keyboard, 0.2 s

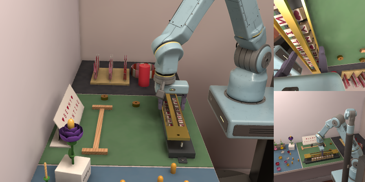R 102 466 923, -1 100 3, -100 -1 -2, 63. Camera 540, 2 41 91, 100 -4 0

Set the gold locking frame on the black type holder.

> d10 f7 w3 x10
